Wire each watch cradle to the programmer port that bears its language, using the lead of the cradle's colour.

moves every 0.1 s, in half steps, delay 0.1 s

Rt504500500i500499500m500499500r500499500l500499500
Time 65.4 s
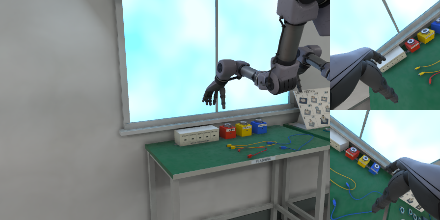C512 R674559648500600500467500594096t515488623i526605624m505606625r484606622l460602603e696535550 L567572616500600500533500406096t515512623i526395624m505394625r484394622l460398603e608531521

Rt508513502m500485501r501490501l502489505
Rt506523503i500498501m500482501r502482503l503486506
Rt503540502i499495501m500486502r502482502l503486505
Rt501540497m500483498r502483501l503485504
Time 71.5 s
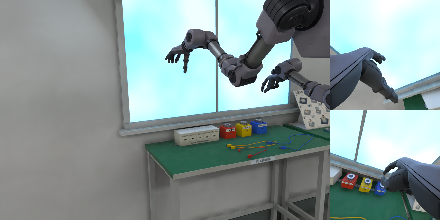C512 R643566656476594524491474596000t525557616i524588626m505535572r489533567l474532563e681557550 L520523637481591536542540419096t515512623i526395624m505394625r484394622l460398603e578527541

R500544500e500544500 L500546500e500544500
R500542500e500542500 L500542500e500542500
R500540500e500542500 L500540500e500542500
R500544500e500542500 L500542500e500544500
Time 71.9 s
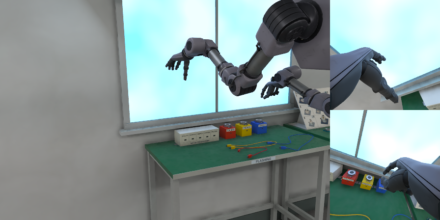C512 R643575656476594524491474596000t525557616i524588626m505535572r489533567l474532563e681566549 L520532637481591536542540419096t515512623i526395624m505394625r484394622l460398603e578536541

R500544500e500544500 L500544500e500544500
R500542500e500544500 L500544500e500544500
R500542500e500542500 L500542500e500542500
R500542500e500542500 L500542500e500542500
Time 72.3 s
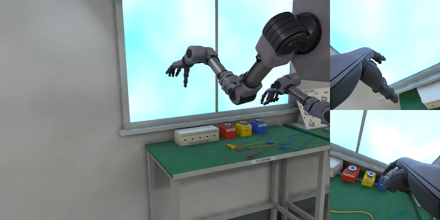C512 R643584656476594524491474596000t525557616i524588626m505535572r489533567l474532563e681575549 L520541637481591536542540419096t515512623i526395624m505394625r484394622l460398603e578545541

R500540500e500542500 L500540500e500542500
R500544500e500544500 L500544500e500544500
R500542500e500544500 L500542500e500544500
R500544500e500544500 L500544500e500544500
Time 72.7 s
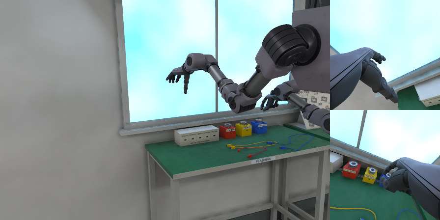C512 R643593656476594524491474596000t525557616i524588626m505535572r489533567l474532563e681584550 L520549637481591536542541419096t515512623i526395624m505394625r484394622l460398603e578554541

R500542500e500544500 L500542500e500544500
R500542500e500544500 L500542500e500544500
R500544500e500544500 L500544500e500544500
R500544500e500542500 L500542500e500542500
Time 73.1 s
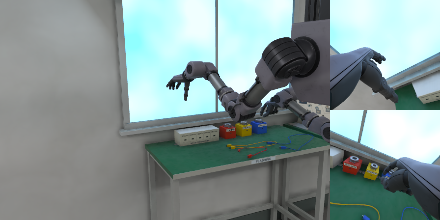C512 R643602656476594524491474596000t525557616i524588626m505535572r489533567l474532563e681593550 L520559637481591536542540419096t515512623i526395624m505394625r484394622l460398603e578563541

R500544500e500544500 L500544500e500544500
R500544500e500544500 L500544500e500544500
R500544500e500544500 L500544500e500544500
R500542500e500542500 L500542500e500542500
